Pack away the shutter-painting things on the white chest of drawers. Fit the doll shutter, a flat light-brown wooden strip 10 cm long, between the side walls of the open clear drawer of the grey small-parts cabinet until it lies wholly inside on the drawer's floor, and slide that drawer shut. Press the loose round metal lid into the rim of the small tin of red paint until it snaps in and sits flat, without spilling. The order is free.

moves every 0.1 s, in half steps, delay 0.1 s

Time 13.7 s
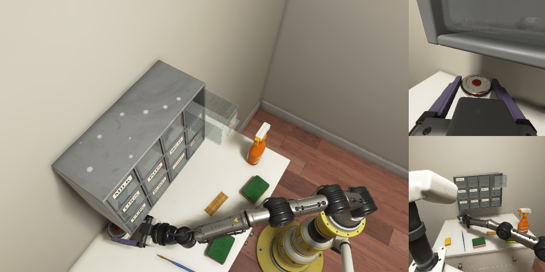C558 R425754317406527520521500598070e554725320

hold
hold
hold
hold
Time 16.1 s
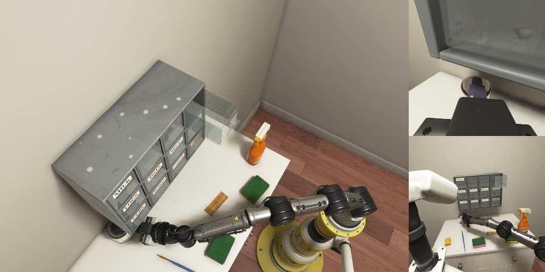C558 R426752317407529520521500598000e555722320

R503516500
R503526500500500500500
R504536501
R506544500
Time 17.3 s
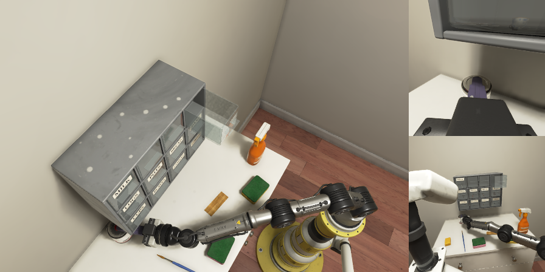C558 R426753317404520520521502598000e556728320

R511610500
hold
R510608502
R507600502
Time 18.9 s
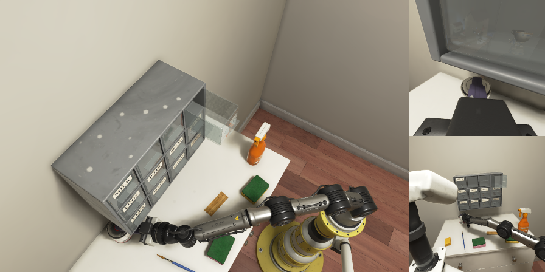C558 R426751317406529520521500598000e555722320

R550494491500498497540
R569492491503498489540e552424502
R579496498505496479540e552410505
R571498507506494472540
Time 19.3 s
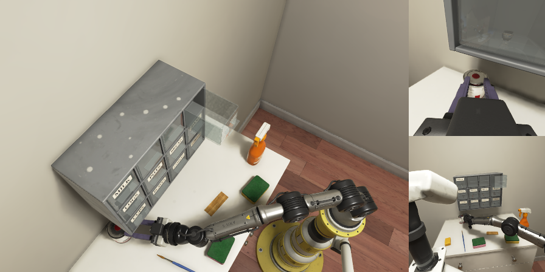C558 R437750316408534519520498598038e562713321

R555502514509494466535
R545502518508494465500
R542504518508494465500
R544504516509492466500
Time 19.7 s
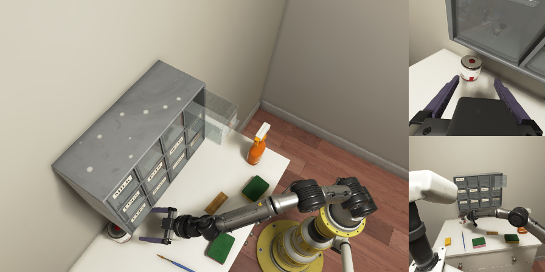C558 R449750319418554518514488598080e569697323

R545504515509490466500
R549506516506486466500
R555510519503482469500
R559510521503478472500
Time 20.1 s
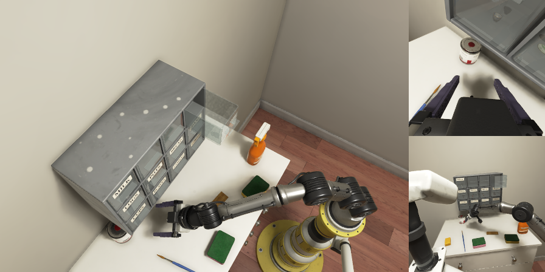C558 R460751323432572514501481598080e572691326

R560510522502474476500
R562512521500472480500
R563514522499470482500
R563516522497468483500
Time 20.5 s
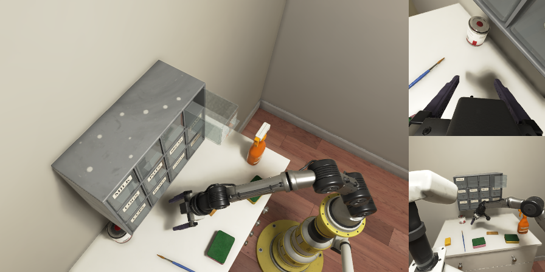C558 R473753327443582503478482596080e578684332

R563516522495466486500
R562516521493466490500
R561518519492466491500
R562518518492466491500
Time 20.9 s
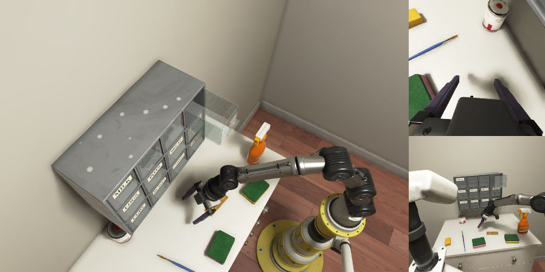C558 R486756332451587488457488589080e585679339

R559516518492466494500
R556518518492468494500
R549516516493472496500
R539512512494478497500
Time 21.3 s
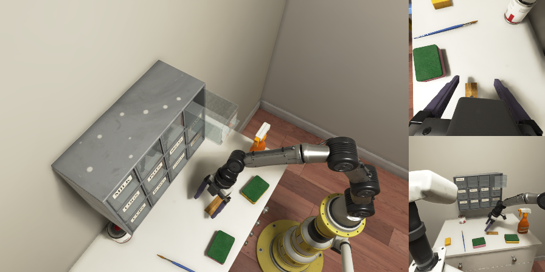C558 R499760336461587471436497577080e590677345

R528506509496484499500
R514504506496490499500
hold
R500502500501500499500
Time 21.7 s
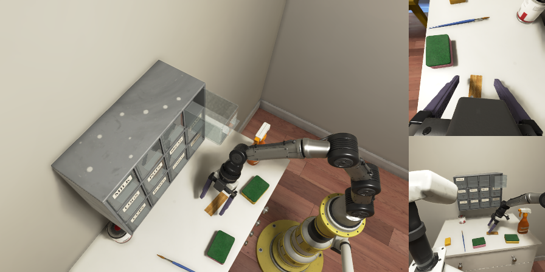C558 R505762338466586463426500568080e591677348

hold
hold
R494520494500500500474
R490538490
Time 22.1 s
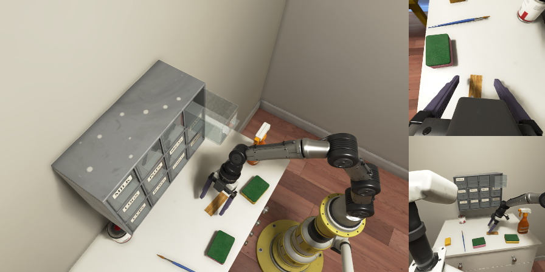C558 R505762338466587463426500568079e591677348

R493542490
R493534493
R496528496
R499520499
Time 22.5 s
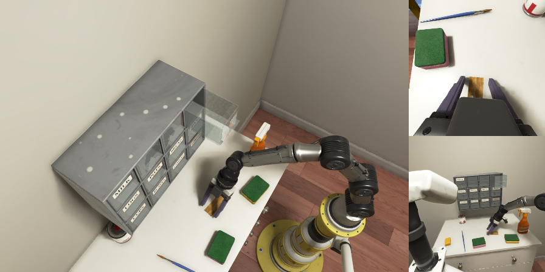C558 R503770336466587463426500568054e587680348

R500510500
hold
hold
R501502501500500500460
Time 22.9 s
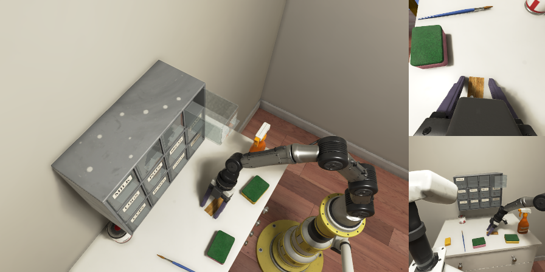C558 R503773336466587463426500568054e586681348

R501502501500500500460
R500502500500500500460
R501502499500500500490
R500502500500500500490
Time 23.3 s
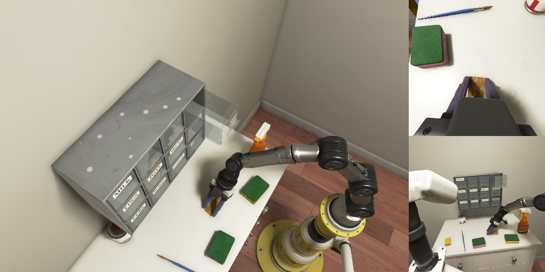C558 R503773336466587463426500568034e586681348

R500502500500500500490
hold
hold
hold
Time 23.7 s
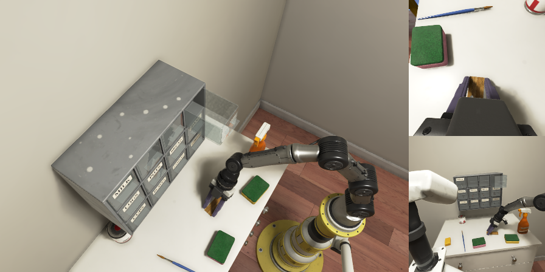C558 R503773336466586463426500568034e586681348

hold
R500476500
R503448500501502501500
R504422501500508506500
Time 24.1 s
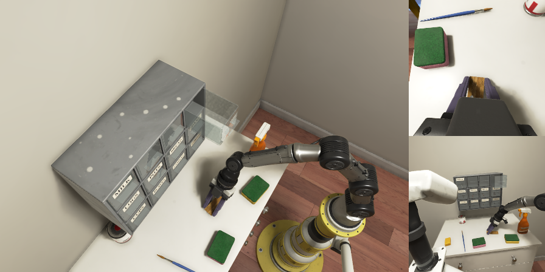C558 R503769336466586463427500568034e587680348

R510412502500514508500
R515404504498520513500
R520400506498524516500
R523400506500528517500
